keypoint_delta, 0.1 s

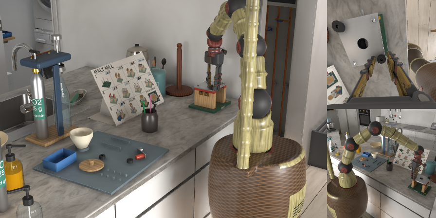R 261 845 2507, 0 100 -1, 73 -1 -69, 36. Base. Camera 990, 0 36 93, 100 0 0

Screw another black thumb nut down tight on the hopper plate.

R500500499502499473498500529 B500500500
